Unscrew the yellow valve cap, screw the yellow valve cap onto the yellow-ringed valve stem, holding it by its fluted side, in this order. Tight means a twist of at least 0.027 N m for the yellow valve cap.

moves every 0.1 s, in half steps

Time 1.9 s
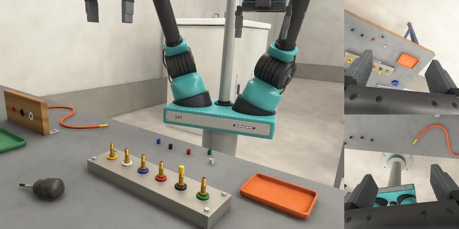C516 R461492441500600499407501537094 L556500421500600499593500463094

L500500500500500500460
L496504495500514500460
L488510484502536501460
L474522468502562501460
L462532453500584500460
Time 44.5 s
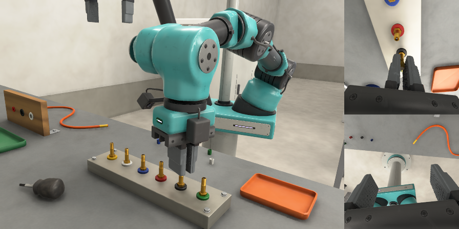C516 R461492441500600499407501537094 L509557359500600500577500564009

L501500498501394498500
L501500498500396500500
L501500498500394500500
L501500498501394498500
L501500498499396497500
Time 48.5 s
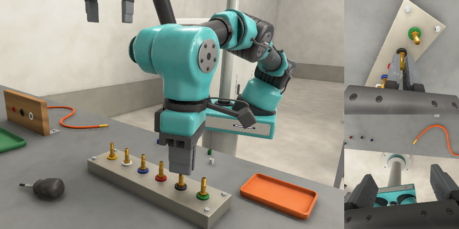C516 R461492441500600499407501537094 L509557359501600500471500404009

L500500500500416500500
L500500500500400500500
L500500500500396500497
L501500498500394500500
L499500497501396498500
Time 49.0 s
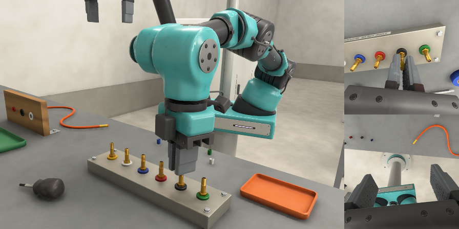C516 R461492441500600499407501537094 L509557359500600500553500415009

L499500497501396498500
L499500497500398500500
L501500498498396499500
L501500498498398499500
L501500498500396500500
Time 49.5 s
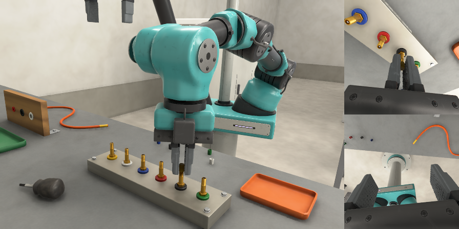C516 R461492441500600499407501537094 L509557359500600500600500506009

L501498498500396500500
L501498498500396500500
L501496498501394498500
L501496498501394498500
L501496498498396499500
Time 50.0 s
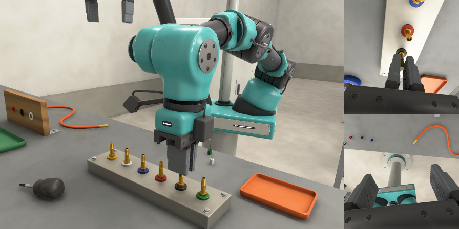C516 R461492441500600499407501537094 L509557359500600501550500586009

L501496498498398499500
L501496498501394498500
L501498498501396498500
L500500500501398498500
L500498500500404500500
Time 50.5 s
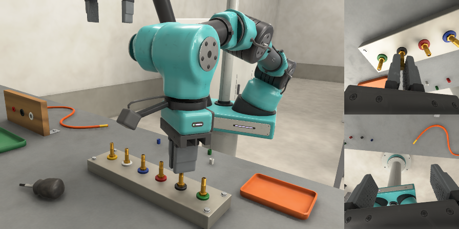C516 R461492441500600499407501537094 L509556359500600500456500590009

L500500500500440500500
L502498501498478499500
hold
L500498500500500500500
hold
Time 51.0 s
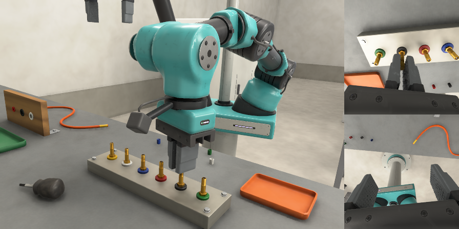C516 R461492441500600499407501537094 L509556359500600500440500580009

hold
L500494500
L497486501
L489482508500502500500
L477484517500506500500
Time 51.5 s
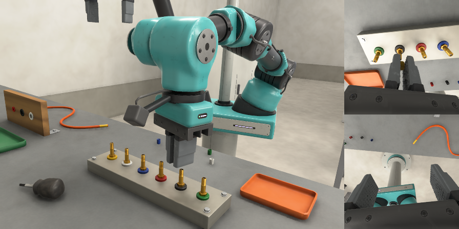C516 R461492441500600499407501537094 L507553360500600500441500581009

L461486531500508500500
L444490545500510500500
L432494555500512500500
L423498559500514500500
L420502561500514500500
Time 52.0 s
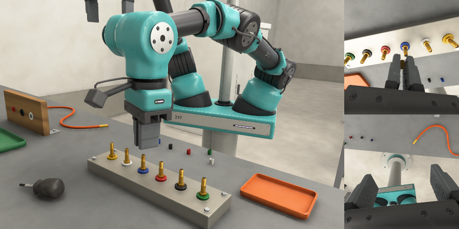C516 R461492441500600499407501537094 L490551373500600500451500587009

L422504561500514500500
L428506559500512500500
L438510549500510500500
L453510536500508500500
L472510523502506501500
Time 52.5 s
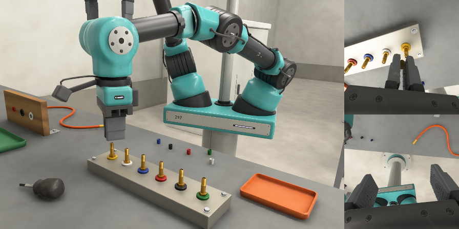C516 R461492441500600499407500537094 L474553386500600500460500591009

L487506511
hold
hold
hold
L501500498500544500500
L501500498499588502500
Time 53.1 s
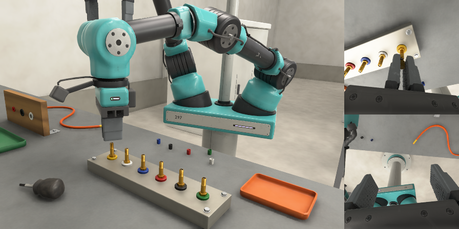C516 R461492441500600499407501537094 L473554387500600500473500596009

L501500498499602502500
L501500498500602500500
L499502497500606500500
L502502496499596502500
L501500498499562502500
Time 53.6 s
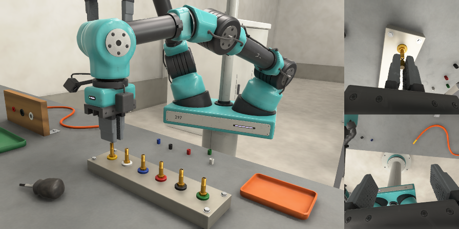C516 R461492441500600499407501537094 L473554386500600500563500578009

L500500500500522500500
hold
hold
L500504500497500496500
L500510500496500495500
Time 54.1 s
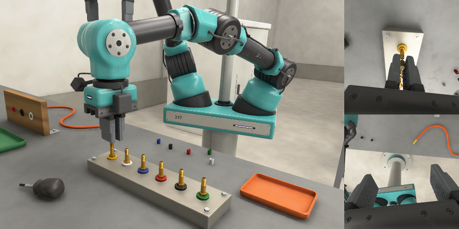C516 R461492441500600499407501537094 L473555386501600499570500571009

L499512502496500495500
L500510500
L500510500500500500500
L501508498
hold
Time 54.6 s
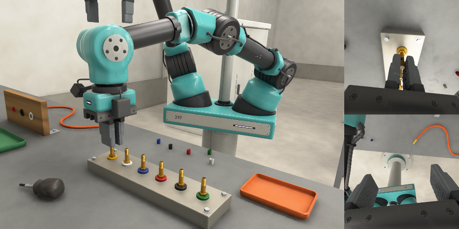C516 R461492441500600499407501537094 L473557386502600498570500571009

hold
L500504500500500500505
hold
hold
hold
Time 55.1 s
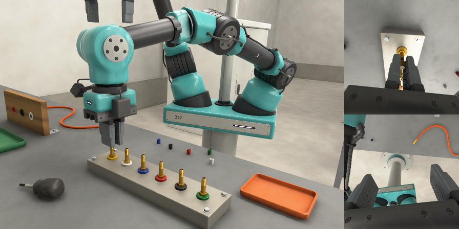C516 R461492441500600499407501537094 L473557386502600498570500571009

hold
hold
hold
hold
L500498500501478503500
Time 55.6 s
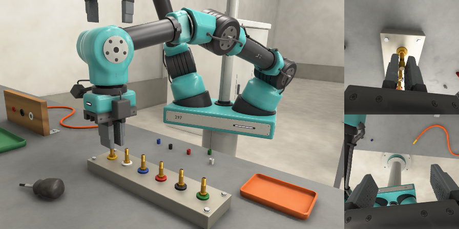C516 R461492441500600499407501537094 L473558386502600498570500571014

L499498502503442504500
L499498502503414504500
L496498503502402501500
L497496501502398501500
L497498501500396500500
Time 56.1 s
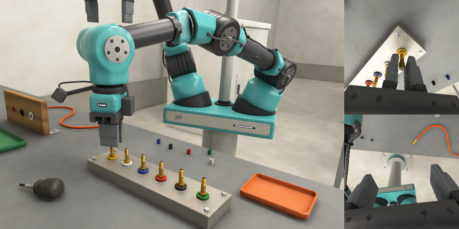C516 R461492441500600499407501537094 L472557387500600500501500600014

L500498500500410500500
L499500502500450500500
hold
hold
hold
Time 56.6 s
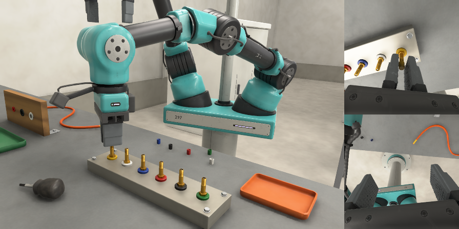C516 R461492441500600499407501537094 L472557387500600500460500592014

L500500500500504500495
L500500500500512500500
L500500500500548500497
L500500500500584500500
L500500500499602502500
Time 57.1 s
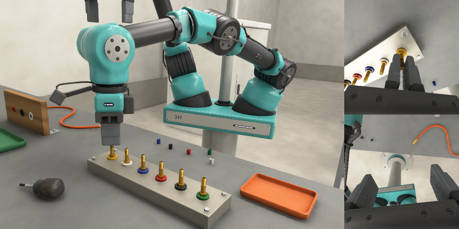C516 R461492441500600499407501537094 L472557387500600500494500600009

L500500500499604502500
L501500498500604500500
L500500500500606500500
L500500500499602502500
L500500500499606502500
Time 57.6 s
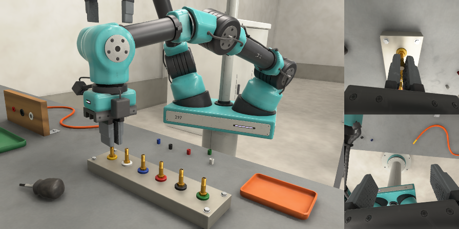C516 R461492441500600499407501537094 L472557387500600500579500561009

L501500498500606500500
L501500498500604500500
L500500500500604500500
L500500500500602500500
L500500500499602502500
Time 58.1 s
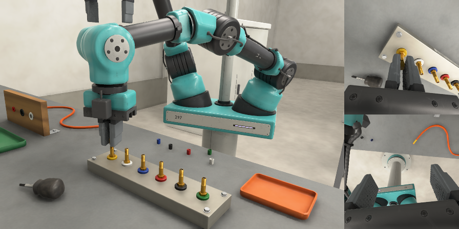C516 R461492441500600499407501537094 L472557387500600500594500467009

L500500500499604502500
L500500500500604500500
L500500500500606500500
L500500500500606500500
L500500500500604500500
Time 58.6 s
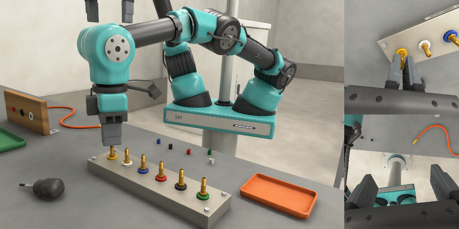C516 R461492441500600499407501537094 L472557387500600500523500403009

L500500500500604500500
L500500500499604502500
L500500500499604502500
L500500500500602500500
L500500500500604500500
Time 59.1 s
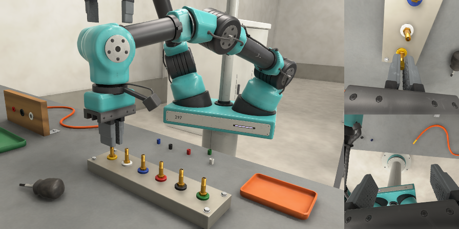C516 R461492441500600499407501537094 L472557387500600500432500427009

L500500500500604500500
L500500500500604500500
L500500500500606500500
L500498500501604503500
L500496500501602503500
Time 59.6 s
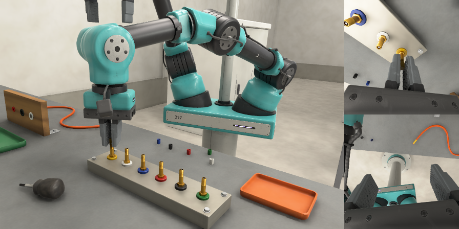C516 R461492441500600499407501537094 L472557387500600500401500516009

L500496500500604500500
L500494500500578500500
L500494500499536502500
hold
hold
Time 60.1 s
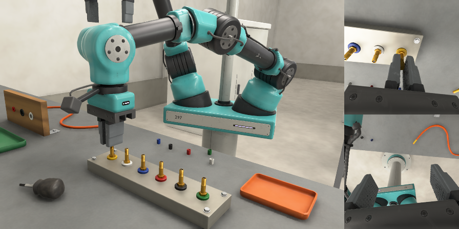C516 R461492441500600499407501537094 L472557387500600500424500565009

L500494500500496500505
L500494500500486500500
L500496500501452498500
L500502500501416498500
L500504500500400500500
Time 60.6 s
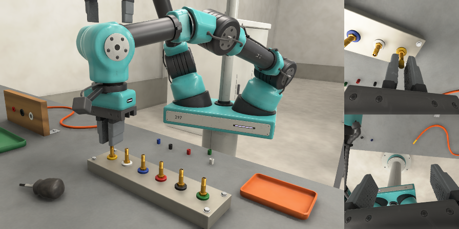C516 R461492441500600499407501537094 L472556387500600500407500536014

L500502500500394500500
L500502500501396498500
L500500500501398498500
L500500500500396500500
L500500500500394500500
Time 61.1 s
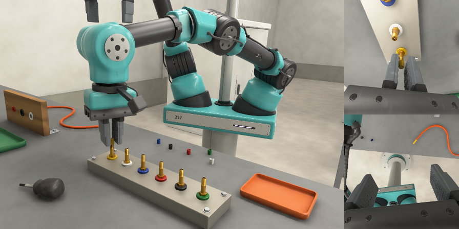C516 R461492441500600499407501537094 L472556387500600500419500441014

L500500500501396498500
L500502500501394498500
L500502500501396498500
L500500500501394498500
L500500500500394500500
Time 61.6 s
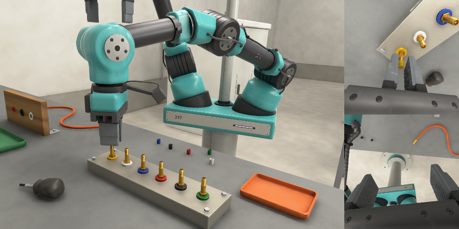C516 R461492441500600499407501537094 L472556387500600500505500400014

L500500500500398500500
L500500500501396498500
L500502500501396498500
L500502500501394498500
L500500500500394500500
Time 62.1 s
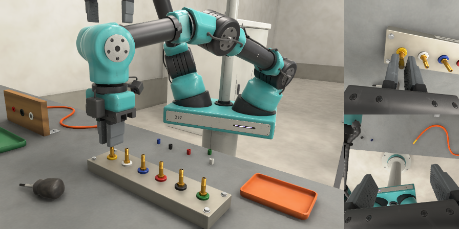C516 R461492441500600499407501537094 L472557387500600500585500448014

L500500500498396499500
L502500501501396498500
L500502500501396498500
L500500500500396500500
L499500502500398500500
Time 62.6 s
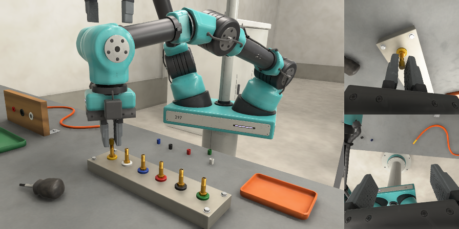C516 R461492441500600499407501537094 L472557387500600500590500543014

L500500500500396500500
L500502500501396498500
L501500498501396498500
L500500500498394499500
L500500500498396499500
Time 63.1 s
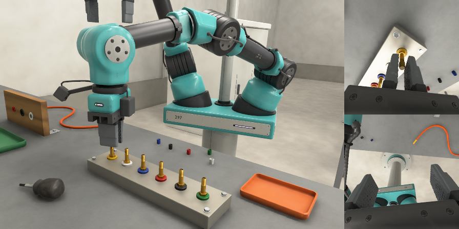C516 R461492441500600499407501537094 L472557387500600500513500599014

L500500500500398500500
L500500500500424500500
L500498500500464500500
hold
hold
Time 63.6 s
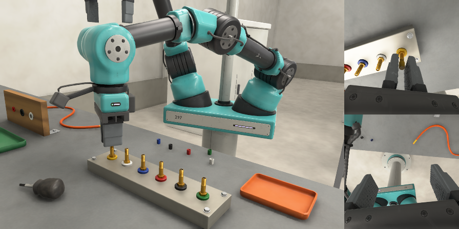C516 R461492441500600499407501537094 L472557387500600500460500592014

L500500500500502500495
L500500500500504500500
L500500500500512500500
L500502500500548500497
L500502500500584500500
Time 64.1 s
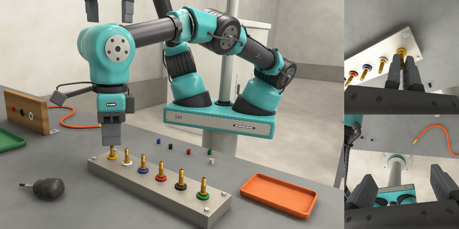C516 R461492441500600499407501537094 L472557387500600500485500599009

L500502500500600500500
L500502500500604500500
L500502500500606500500
L500502500500604500500
L500502500501604503500
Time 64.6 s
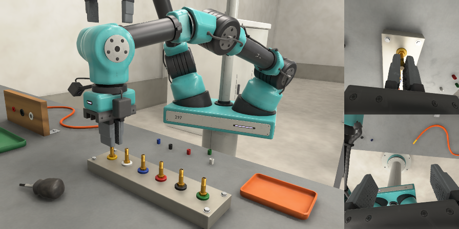C516 R461492441500600499407501537094 L472557387500600500574500568009

L500502500501606503500
L500502500500604500500
L500502500500604500500
L500502500500606500500
L500502500500604500500
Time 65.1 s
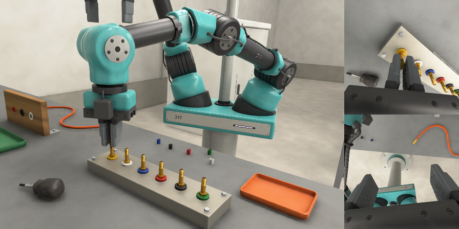C516 R461492441500600499407501537094 L472557387500600500599500485009

L500500500499604502500
L500500500499604502500
L500500500500604500500
L500500500500602500500
L500500500500606500500
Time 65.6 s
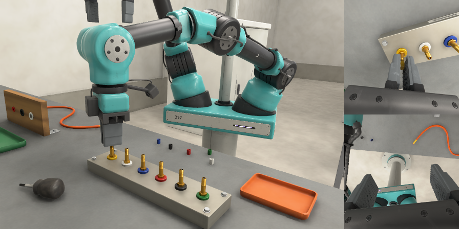C516 R461492441500600499407501537094 L472557387500600500543500410009

L500500500500606500500
L500500500499604502500
L500500500499606502500
L500500500500606500500
L500500500500602500500
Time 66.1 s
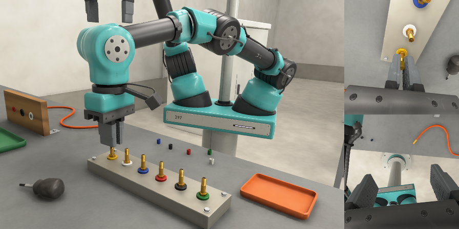C516 R461492441500600499407501537094 L472557387500600500439500420009

L500500500500602500500
L500502500500604500500
L500502500499604502500
L500502500501604503500
L500502500500604500500
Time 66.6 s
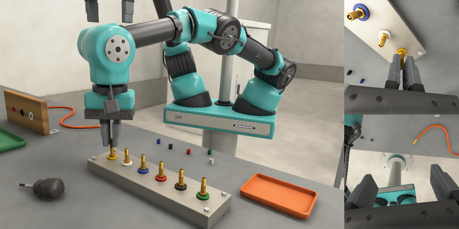C516 R461492441500600499407501537094 L472557387500600500400500506009

L500500500500606500500
L500502500500604500500
L500502500500576500500
L500502500500536500500
hold
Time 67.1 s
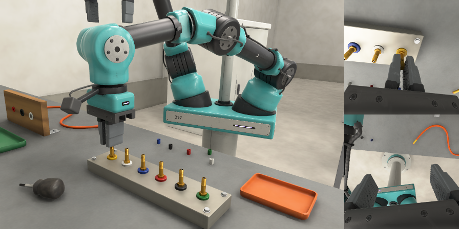C516 R461492441500600499407501537094 L472557387500600500424500565009

hold
L500500500500496500505
L500500500500488500500
L500500500500452500500
L500500500500416500500
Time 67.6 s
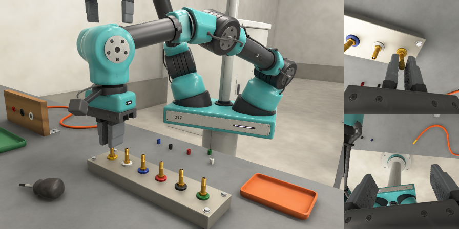C516 R461492441500600499407501537094 L472557387500600500410500544014

L500500500500400500500
L500500500500394500500
L500500500500394500500
L500500500501394498500
L500500500501396498500
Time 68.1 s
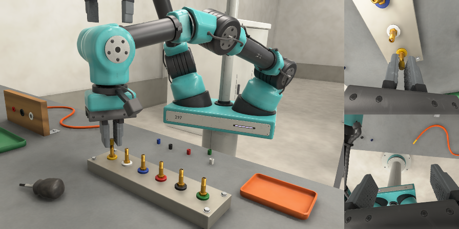C516 R461492441500600499407501537094 L472557387500600500413500450014

L500500500501396498500
L500498500500394500500
L500500500500396500500
L500500500501396498500
L500502500501398498500
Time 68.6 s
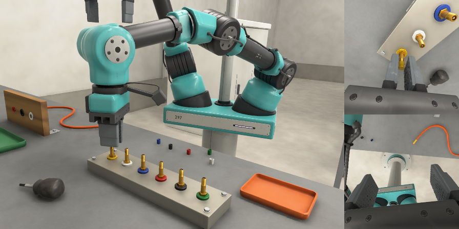C516 R461492441500600499407501537094 L472557387500600500495500400014

L500500500498396499500
L500498500500396500500
L500500500501398498500
L501502498501396498500
L500500500500396500500
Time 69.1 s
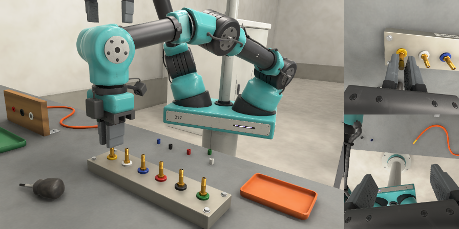C516 R461492441500600499407501537094 L472557387500600500581500441014

L500498500500396500500
L500500500500396500500
L500502500501396498500
L500500500501396498500
L500500500500396500500
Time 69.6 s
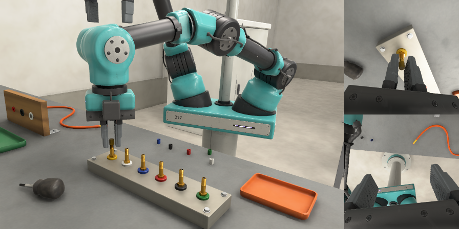C516 R461492441500600499407501537094 L472557387500600500594500534014

L500498500500396500500
L500500500500394500500
L500502500501396498500
L500500500501396498500
L500500500500396500500
